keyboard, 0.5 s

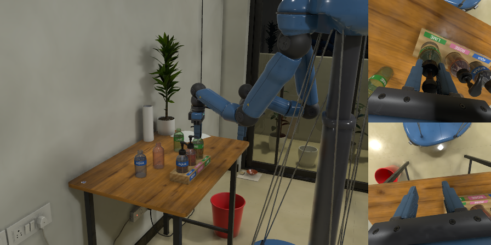R 288 597 1698, -5 100 0, -36 -2 -93, 50. L 71 592 1692, 0 100 0, -23 0 -97, 30. Base. Camera 1500, 0 30 95, 100 -1 0

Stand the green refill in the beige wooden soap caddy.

L> f24 x30
